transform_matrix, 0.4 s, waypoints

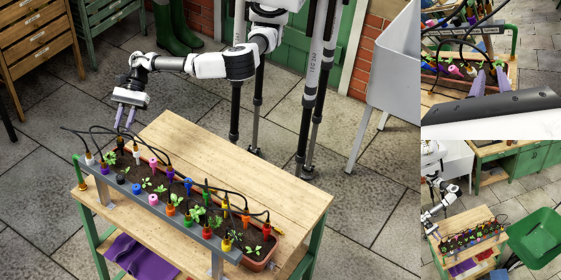R 769 -283 1005, 85 12 -52, 15 -99 1, 25. Base. Camera 1743 504 2199, -63 -30 -72, -43 90 -1
matrix: 0.513 0.150 0.845 0.769 0.088 -0.989 0.122 -0.283 0.854 0.011 -0.520 1.005; gripper: 0.025
base: 0.000 0.000 0.000

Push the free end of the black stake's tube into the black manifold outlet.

matrix: 0.734 -0.189 0.652 0.714 -0.141 -0.982 -0.126 -0.223 0.664 0.000 -0.748 1.071
